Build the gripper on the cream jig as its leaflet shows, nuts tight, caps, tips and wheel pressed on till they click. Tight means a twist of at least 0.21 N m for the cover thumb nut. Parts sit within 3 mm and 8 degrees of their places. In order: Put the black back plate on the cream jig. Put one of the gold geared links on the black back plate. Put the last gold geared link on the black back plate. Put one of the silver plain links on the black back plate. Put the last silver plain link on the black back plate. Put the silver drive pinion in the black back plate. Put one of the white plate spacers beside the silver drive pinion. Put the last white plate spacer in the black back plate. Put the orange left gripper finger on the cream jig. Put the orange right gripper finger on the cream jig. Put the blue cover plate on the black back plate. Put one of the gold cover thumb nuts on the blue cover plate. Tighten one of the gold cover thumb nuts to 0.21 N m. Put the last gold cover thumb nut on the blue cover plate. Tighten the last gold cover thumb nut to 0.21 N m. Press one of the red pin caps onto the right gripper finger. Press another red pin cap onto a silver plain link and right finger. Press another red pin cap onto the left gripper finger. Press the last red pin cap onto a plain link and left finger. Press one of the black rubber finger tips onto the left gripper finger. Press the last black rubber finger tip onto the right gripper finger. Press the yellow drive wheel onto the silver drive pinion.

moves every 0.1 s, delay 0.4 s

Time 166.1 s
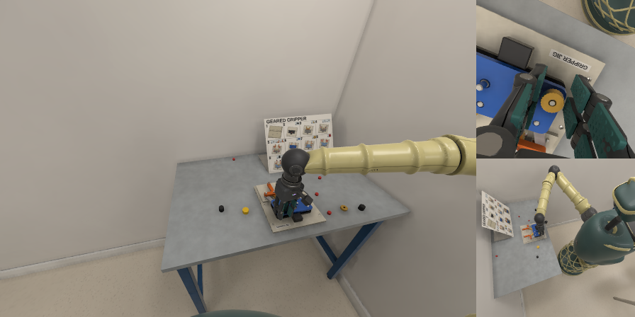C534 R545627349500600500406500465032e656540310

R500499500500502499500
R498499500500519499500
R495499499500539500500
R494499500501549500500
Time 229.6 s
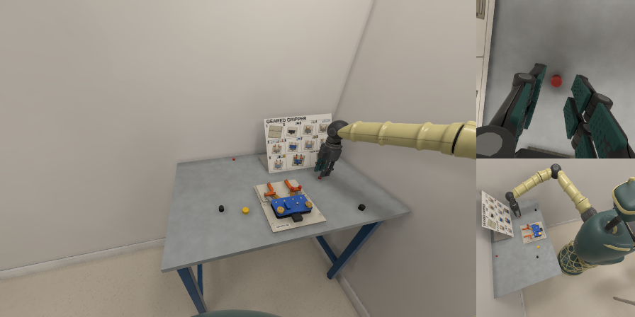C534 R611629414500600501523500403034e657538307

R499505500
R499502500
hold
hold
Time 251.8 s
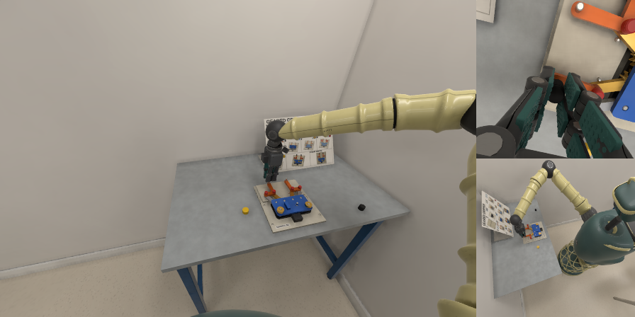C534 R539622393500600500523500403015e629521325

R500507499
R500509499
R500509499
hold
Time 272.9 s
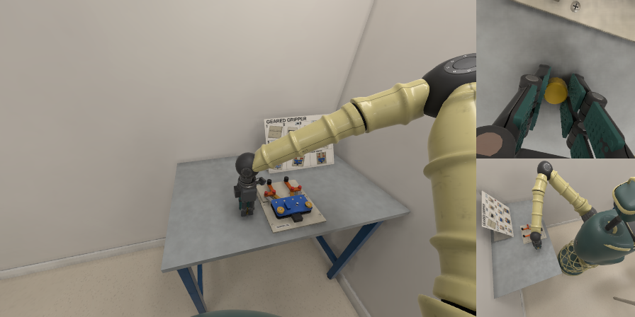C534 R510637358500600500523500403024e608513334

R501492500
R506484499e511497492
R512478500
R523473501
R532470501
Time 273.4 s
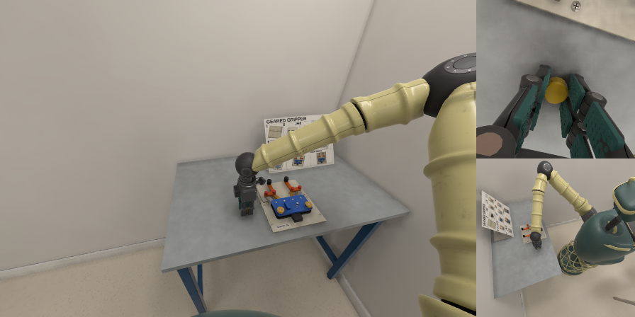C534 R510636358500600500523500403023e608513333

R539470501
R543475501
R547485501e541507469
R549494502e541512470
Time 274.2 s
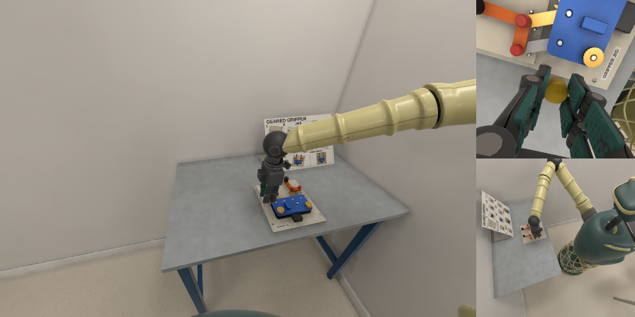C534 R534617359499600500523501403023e635510313

R527511501e516511487
R517507501e510508492
R507503500
R501501500
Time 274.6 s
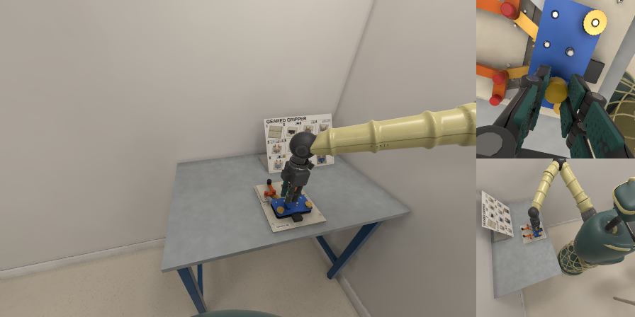C534 R555619360499600500523500403023e651517301

hold
hold
R499501500
R499503500
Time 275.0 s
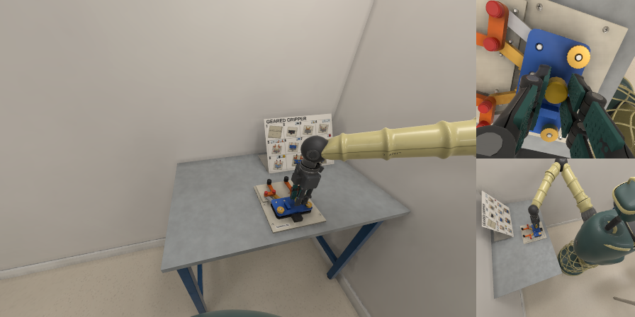C534 R563622361500600500523500403023e656521297

R499505500
R500507499
R500508499
R499508500
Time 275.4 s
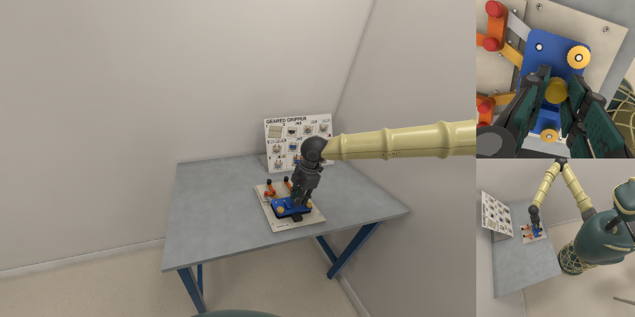C534 R563623361500600500523500403023e656521297

R499509500
R500508500
R500507500
hold
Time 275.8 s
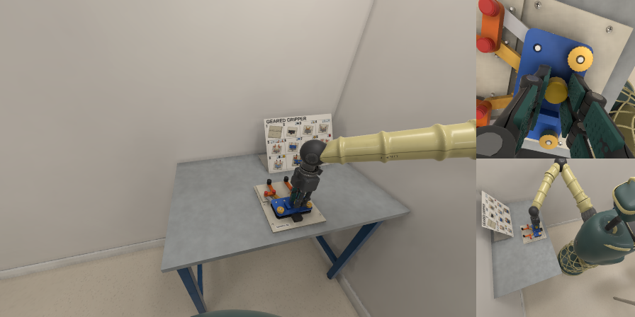C534 R563626361500600500523500403023e656522298

hold
R500502500
R500497500
R500496499
hold
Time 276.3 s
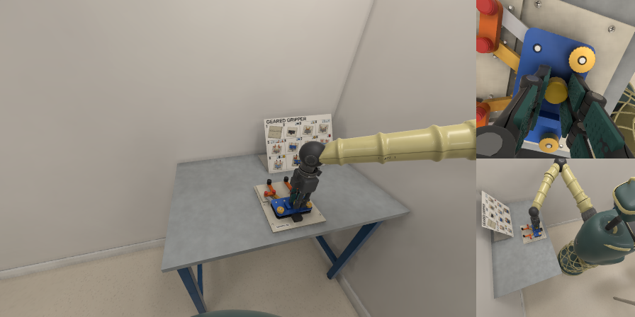C534 R563627361500600500523500403023e656522299

hold
hold
R499497500500501500526
hold
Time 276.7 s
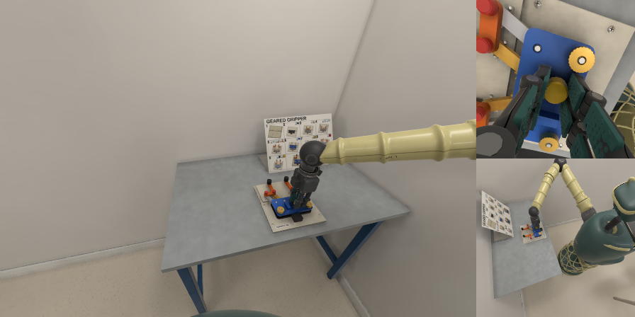C534 R563626360500600500523500403023e656522298

hold
hold
R500494500
R500484500
R500472499
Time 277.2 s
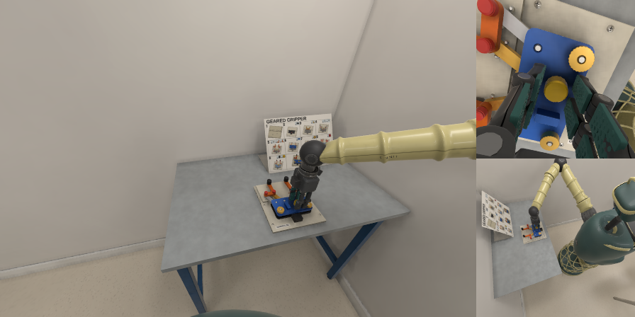C534 R563626361500600500523500403047e656522298

R499461500
R499457500e502489486
R499459500e501491488
R500466500
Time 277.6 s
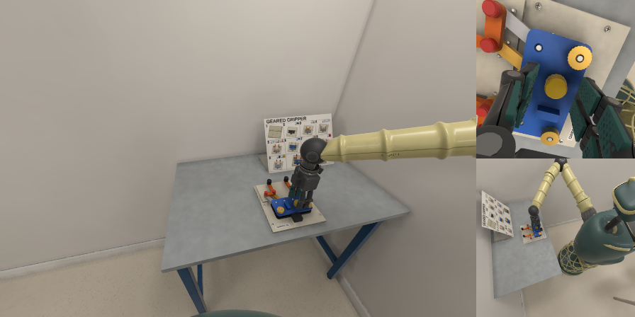C534 R563623360500600500522500403050e656521297

R500476500
R499486500
R499495500
hold
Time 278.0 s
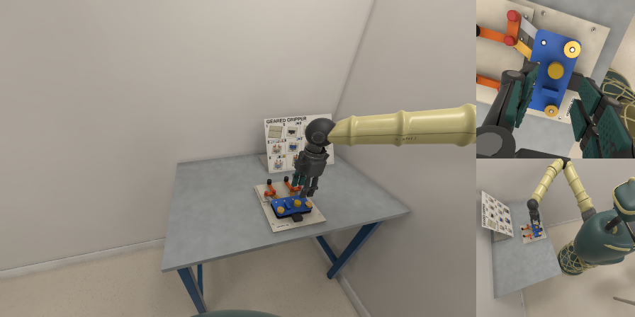C534 R563605361500600501522501403050e657516291

hold
hold
hold
hold
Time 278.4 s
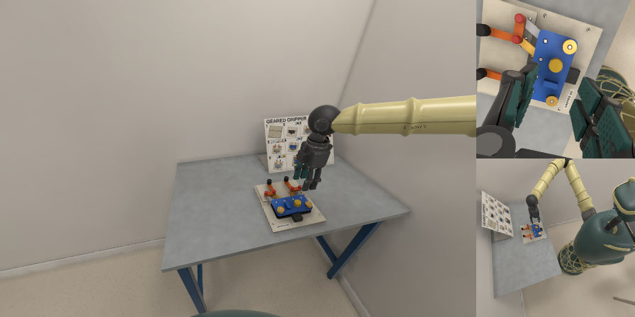C534 R563598360500600500522500403050e657514289

hold
hold
hold
hold
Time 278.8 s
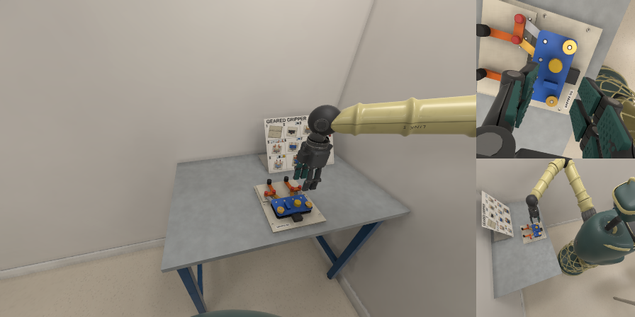C534 R563598360500600500522500403050e657514289

hold
hold
hold
hold
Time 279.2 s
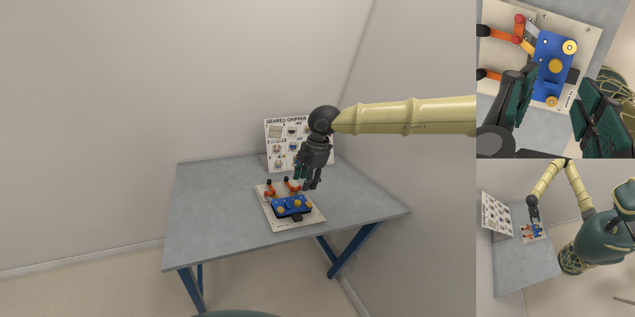C534 R563598360500600500522500403050e657514289

done
